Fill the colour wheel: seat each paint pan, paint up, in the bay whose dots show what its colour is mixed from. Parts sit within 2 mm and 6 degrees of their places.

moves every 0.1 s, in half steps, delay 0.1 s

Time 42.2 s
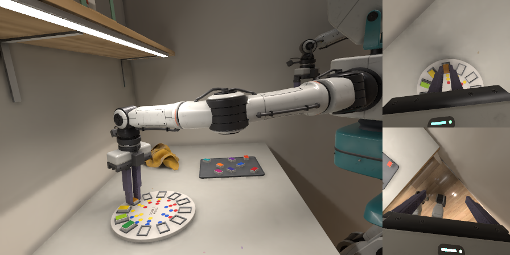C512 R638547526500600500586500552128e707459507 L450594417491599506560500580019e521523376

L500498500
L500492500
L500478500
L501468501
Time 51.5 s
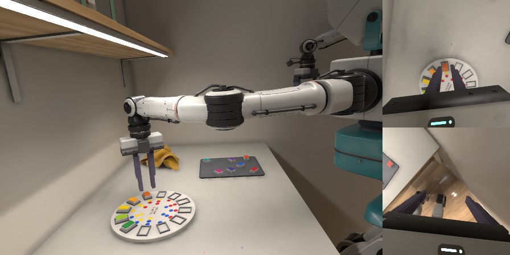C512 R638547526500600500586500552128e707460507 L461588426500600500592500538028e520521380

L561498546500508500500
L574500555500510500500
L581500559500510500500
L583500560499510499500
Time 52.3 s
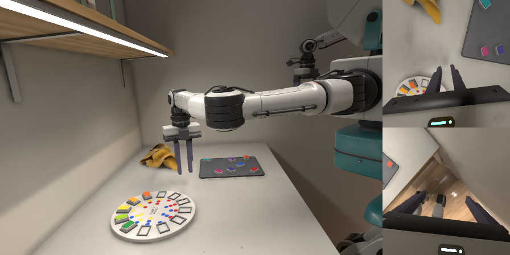C512 R638547526500600500586500552128e707460507 L493587450499600500597501524028e520522379

L581500559500510497500e492496539
L581500559500510497500
L581500562500510500500
L580502561500510500500
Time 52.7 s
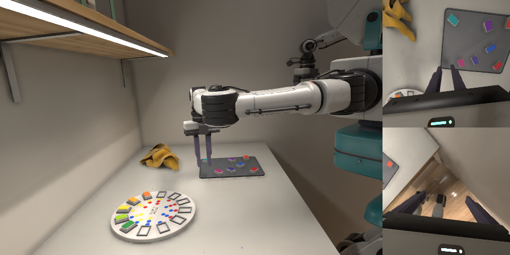C512 R638547526500600500586500552128e707460506 L512587463500600500599500517028e519522387

L580500561501510499500
L583500560501510499500
L583500560501510499500e505498572
L581500562500510500500e508496572
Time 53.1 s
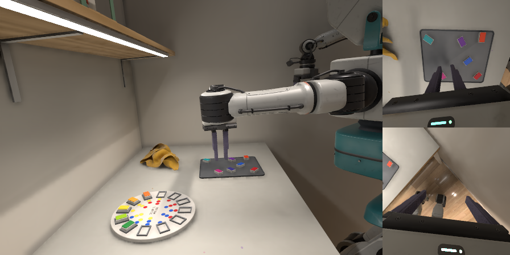C512 R638547526500600500586500552128e707460507 L530587477500600500600500509028e519523401

L580500561500510500500e513498573
L581502559501510499500
L578504559501510499500
L567514551500510500500
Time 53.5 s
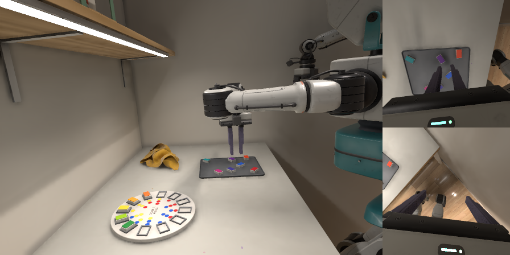C512 R638547526500600500586500552128e707460506 L548587490500600500600500501028e521522418

L553520539500508500500
L532516524501506499500
L516512512501504499500
L504510504
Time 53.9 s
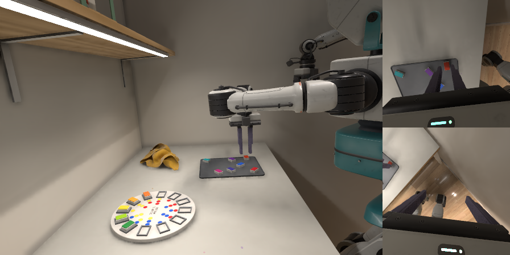C512 R638547526500600500586500552128e707460506 L558591498500600499600500496028e526524430

L501508501
L500504500
hold
hold
L500508500
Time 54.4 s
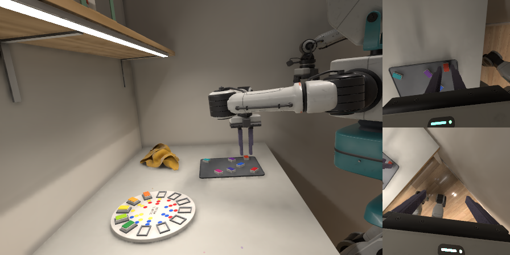C512 R638547526500600500586500552128e707460506 L558592498500600500600500495028e526525430

L500516500
L500518500
L500514500500500500486
L500508500
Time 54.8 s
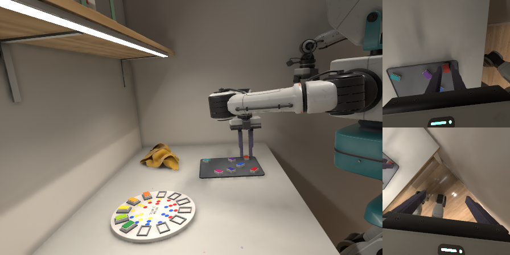C512 R638547526500600500586500552128e707460507 L558595498500600500600500495028e526526430

L500504500
L500502500
hold
hold
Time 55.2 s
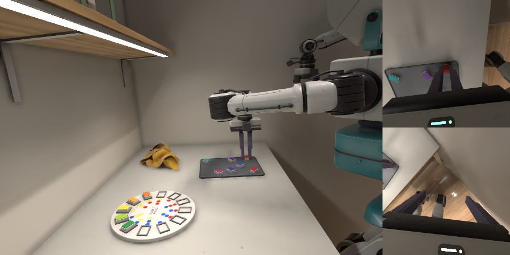C512 R638547526500600500586500552128e707460507 L558596498500600500600500495019e526527430

hold
L500500500500500500494
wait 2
L500482500
L499464499
L490458491
L479464481500502500500
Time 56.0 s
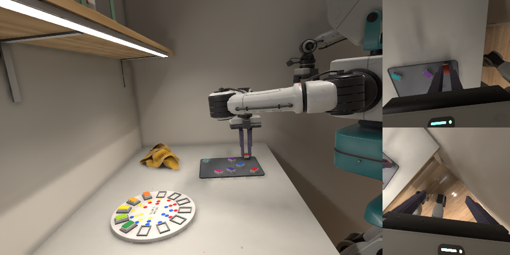C512 R638547526500600500586500552128e707460507 L558592498500600500600500495019e526525430

L457478467
L439492451
L427498440500502500500
L424500435
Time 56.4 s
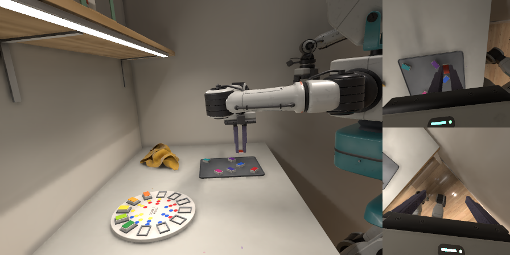C512 R638547526500600500586500552128e707460507 L549587491500600500600500494019e522523421

L421500435
L421502435497502500500
L421502435e493490424
L421500435500502500500
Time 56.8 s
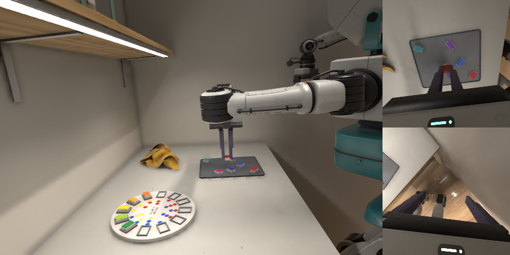C512 R638547526500600500586500552128e707460507 L532587477500600500600500493019e519523402

L420498434
L420500434499502501500
L421500435
L421500435
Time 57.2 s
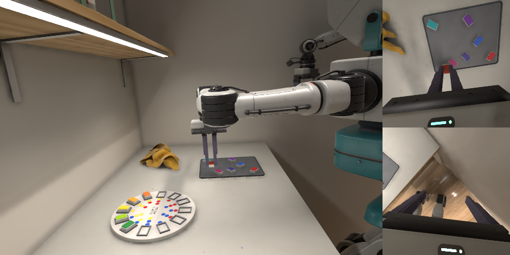C512 R638547526500600500586500552128e707460506 L516587464501600501600499491019e519522387

L421500435500502500500
L421500435
L421500435
L420500437499502501500
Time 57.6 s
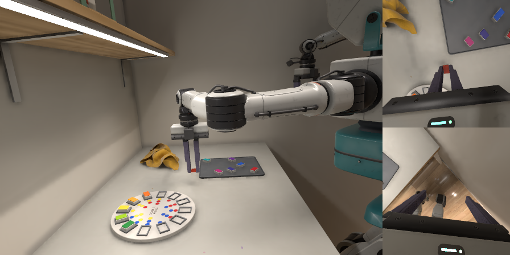C512 R638547526500600500586500552128e707460506 L497587447501600500599499490019e521522376

L420502437
L423502436
L435506444499502501500
L448510456
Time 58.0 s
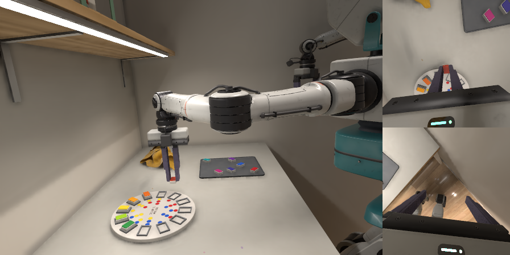C512 R638547526500600500586500552128e707460506 L479587433501600500599499489019e522522372

L466510475
L484506488
L496506496
L499506499
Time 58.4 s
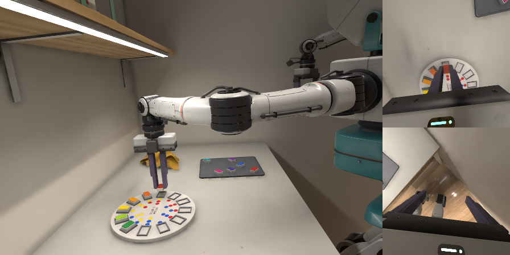C512 R638547526500600500586500552128e707460506 L471589426501600500599499488019e522522372

L500506500
hold
hold
hold
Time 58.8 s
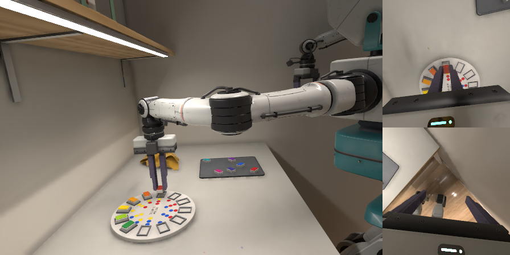C512 R638547526500600500586500552128e707460506 L471590426500600500599500488019e522522372

hold
L499508501
L499514501
L499516501
L500514500501500501500
L500512500
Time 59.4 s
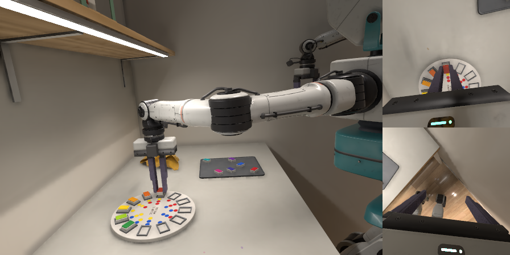C512 R638547526500600500586500552128e707460506 L471593426500600499599500488019e522523372

L500510500
L500510500
hold
hold
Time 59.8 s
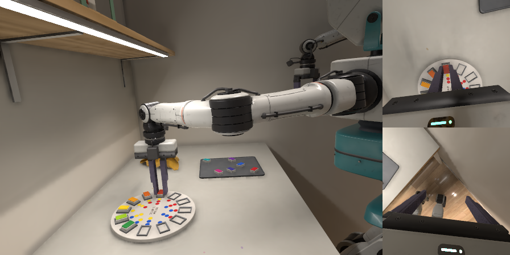C512 R638547526500600500586500552128e707460506 L471594426500600500599500488019e522523371

L500504500500500500510
L500504500500500500509
L500502500e497494500
L500500500e499492501
L500498500
L500492500
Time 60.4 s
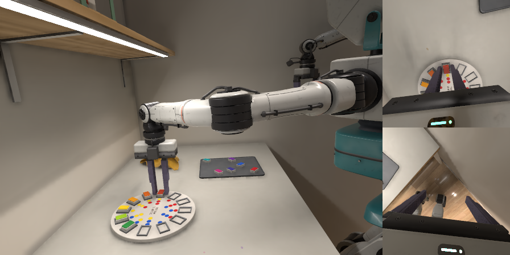C512 R638547526500600500586500552128e707460507 L471594426500600500599500488028e522522371

L500478500
L501468501
L512470505500504500500
L526478513500510500500
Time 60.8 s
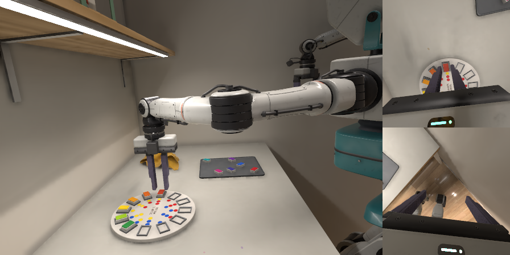C512 R638547526500600500586500552128e707459507 L471589426500600500599500488028e522521371

L552488523500514500500
L574496531500516500500
L588500536499518499500
L596500540500518497500
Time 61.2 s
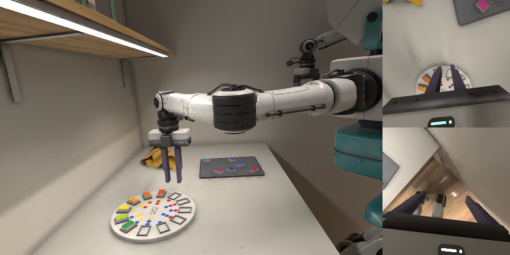C512 R638547526500600500586500552128e707459507 L484587432499600500597501477028e524521368

L600500541501518499500
L600500541501518499500
L599500543500518497500
L599502543500516497500
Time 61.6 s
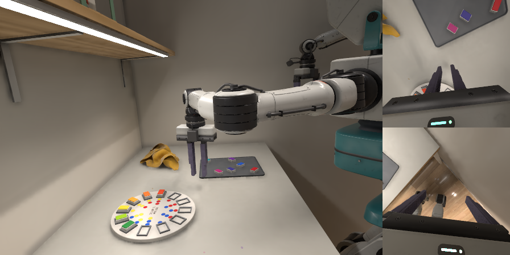C512 R638547526500600500586500552128e707459507 L506587441499600500593501463028e524521367

L600502541499516499500
L600500541499518499500e485498540
L599500543501518499500e486498549
L597500541501518499500e486498557
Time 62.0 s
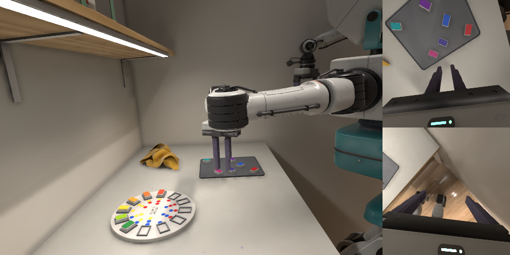C512 R638547526500600500586500552128e707459507 L528587451499600500587500451028e521521375

L599502540500518497500
L596504540500518497500
L583514534501516499500
L564520528501516499500
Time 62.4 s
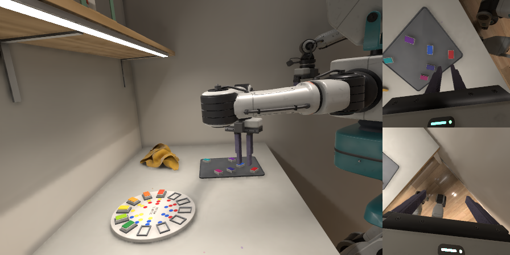C512 R638547526500600500586500552128e707460506 L550588459500600500580500440028e519522389

L541516518501512499500
L522512509501506499500
L507510504
L500508500500502500500
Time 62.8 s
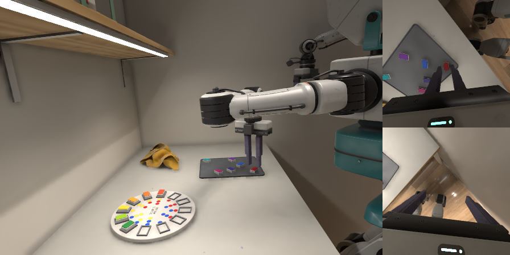C512 R638547526500600500586500552128e707460506 L558591463500600500575500434028e518524398

hold
L500502500
hold
hold
L501508501
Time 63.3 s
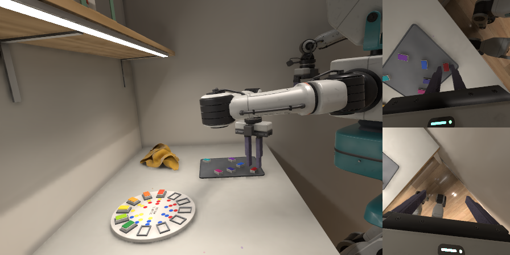C512 R638547526500600500586500552128e707460506 L558592463500600500575500434028e518524398

L501516501
L501516501
L500514500500500500486
L500510500
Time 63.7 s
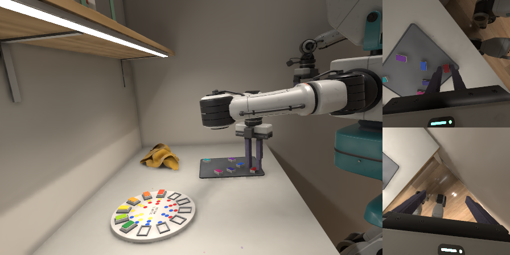C512 R638547526500600500586500552128e707460507 L558595463500600500575500434028e519525399

hold
hold
L500500500
hold
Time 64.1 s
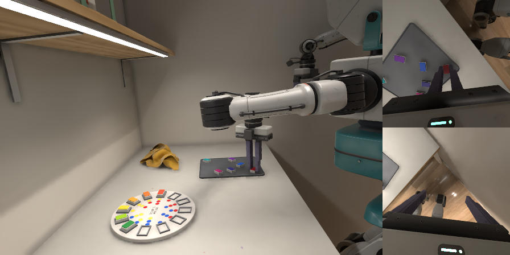C512 R638547526500600500586500552128e707460507 L558596463500600500575500434019e519526399

hold
L500500500500500500494
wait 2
L500482500
L499464499
L490458493
L475464486
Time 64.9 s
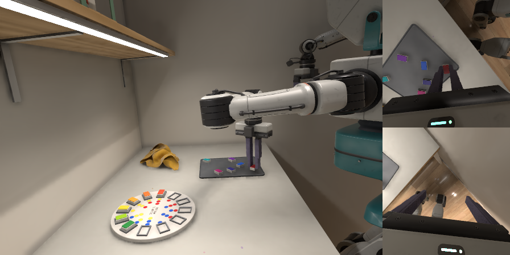C512 R638547526500600500586500552128e707460507 L558592463500600500575500434019e518525399

L455478476499498499500
L434492465
L421498459500498500500
L415500454
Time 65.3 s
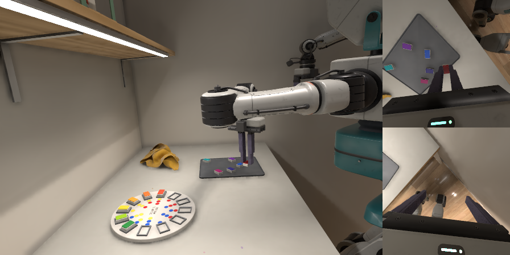C512 R638547526500600500586500552128e707460507 L548587458501600500575499434019e519522389

L414500452499496501500
L414500452
L415500454499498501500
L414500455501498501500
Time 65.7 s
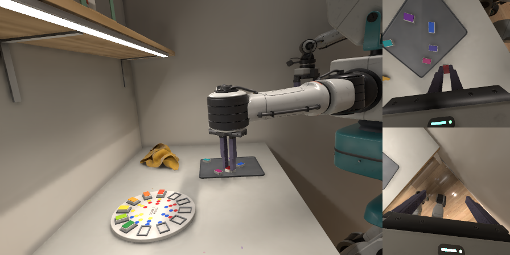C512 R638547526500600500586500552128e707460507 L529587447501600500577499436019e522522373

L412502454
L414502452499498501500
L415500454499496501500
L414500455
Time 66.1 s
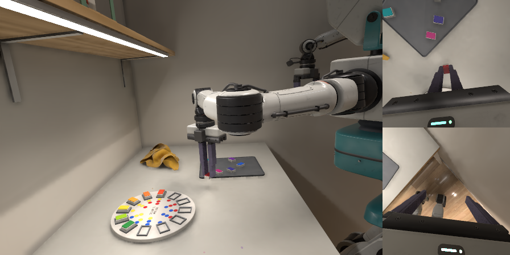C512 R638547526500600500586500552128e707460507 L510587437501600500578500437019e526521363

L414500455
L417502455499498501500
L428506460499496501500
L443508468
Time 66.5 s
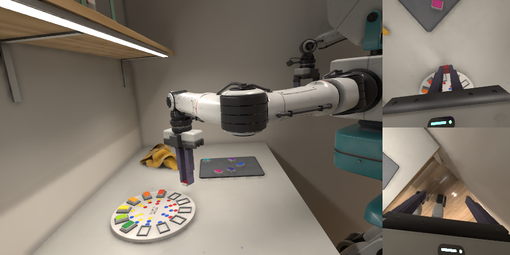C512 R638547526500600500586500552128e707460507 L491587427501600500579499438019e527520361

L464508481500498503500
L483508492
L494508497
L499506499
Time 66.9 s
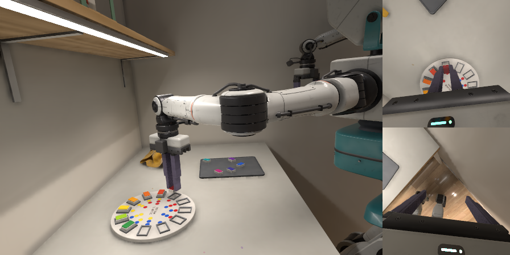C512 R638547526500600500586500552128e707460506 L482589422500600500580500440019e527521361

L500504500
hold
hold
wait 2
L501508501
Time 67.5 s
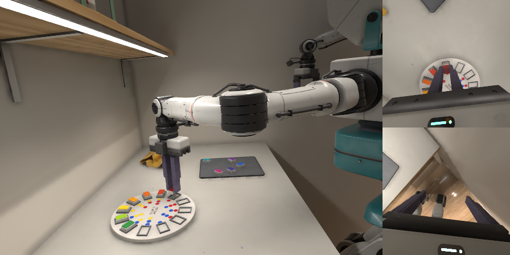C512 R638547526500600500586500552128e707460507 L482590422500600500580500440019e527521361

L501516501
L500516500
L500514500
L500512500
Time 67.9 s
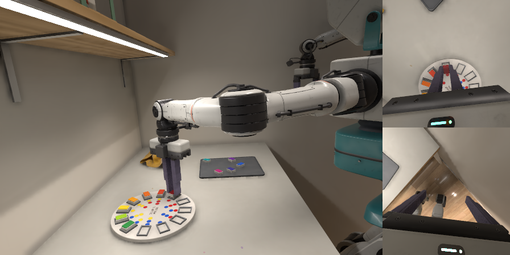C512 R638547526500600500586500552128e707460507 L482593422500600500580500440019e527521361

L500512500
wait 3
L500504500500500500510
L500504500500500500509
L500502500
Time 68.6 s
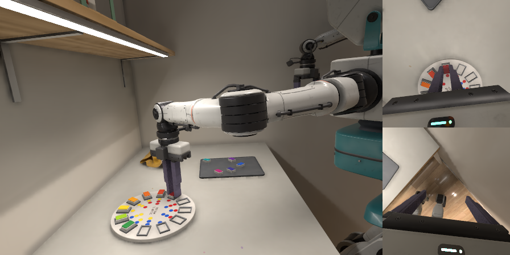C512 R638547526500600500586500552128e707460507 L482594422500600500580500440019e526521362

L500500500
L500496500
L500490500
L500478500
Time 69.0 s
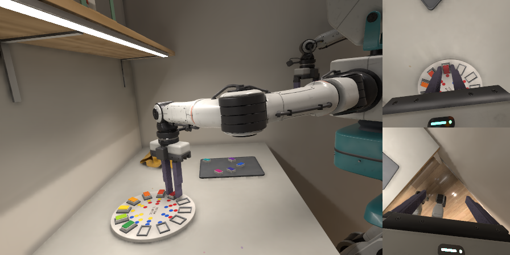C512 R638547526500600500586500552128e707460507 L482594422500600500580500440028e527521362

L501468501500500500511
L509470508500504500500
L521480521500508500500
L539490543500514500500
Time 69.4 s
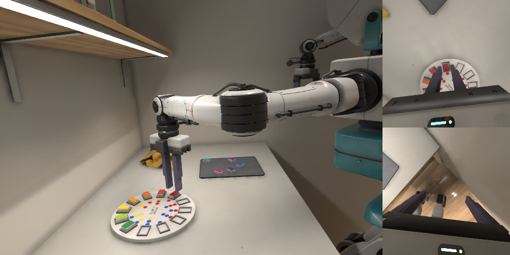C512 R638547526500600500586500552128e707460506 L483588423500600500579500439028e527521361

L556496561500516500500
L568500571499518499500
L574500577499518499500
L577500579501518499500
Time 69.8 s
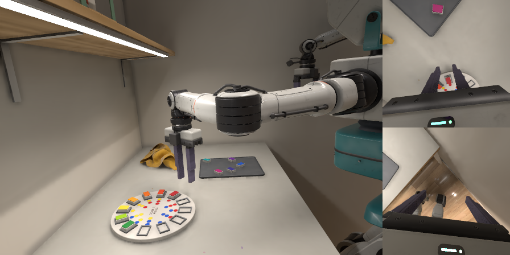C512 R638547526500600500586500552128e707460506 L494587435500600500571500430039e524522366

L577500579501518499500
L575504578501516499500e482504562
L572508575500516500500
L562512566500518500500
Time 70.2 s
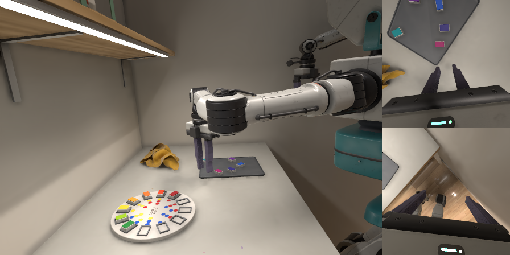C512 R638547526500600500586500552128e707460506 L511587453500600500561500421039e521523378

L550518552501516499500
L530516532501512499500
L515512516
L506510505
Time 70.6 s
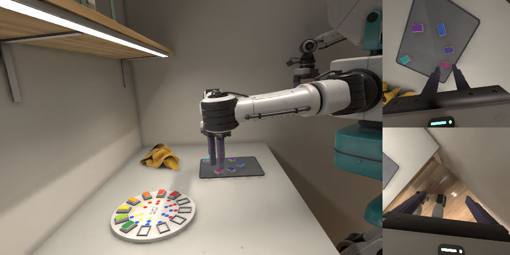C512 R638547526500600500586500552128e707460506 L522590464500600500552500414039e519525389

L501508501
L500506500500502500500
hold
hold
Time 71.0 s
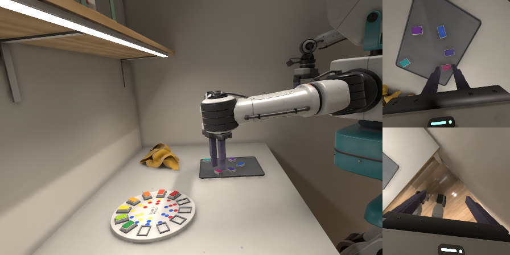C512 R638547526500600500586500552128e707460506 L523592465500600500551500414039e519526390

hold
L500508500
L500516500
L500516500
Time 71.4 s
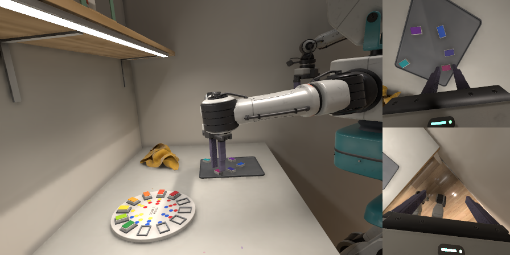C512 R638547526500600500586500552128e707460506 L523593465500600500551500414039e519526390

L500512500500500500486
L500508500
L500506500
hold
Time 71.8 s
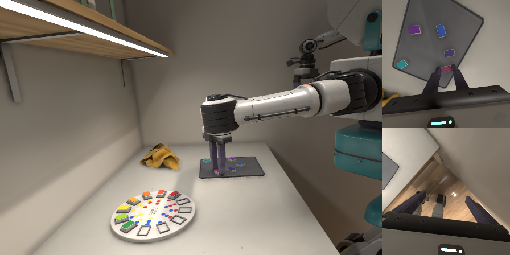C512 R638547526500600500586500552128e707460506 L523596465500600500551500414030e519527390

hold
hold
L500502500500500500494
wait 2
L501484499
L500466497
L495458493500490500500
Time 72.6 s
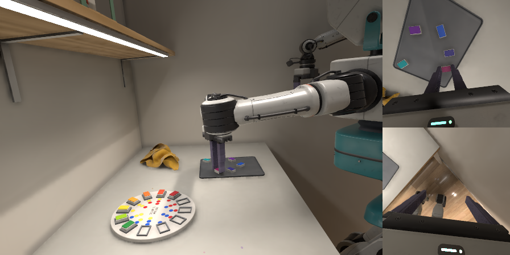C512 R638547526500600500586500552128e707460506 L523593465500600500551500414030e519527390

L489462485500478500500
L481478473500470500500
L474490460500466500500
L470498452500464500500
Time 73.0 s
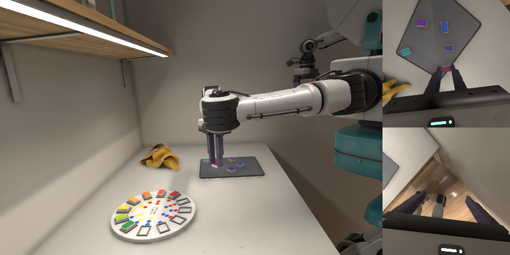C512 R638547526500600500586500552128e707460506 L520587460500600500565500424030e519525386

L466500448500462500500
L464502447500462500500
L467502447499462499500
L467500447500462500500
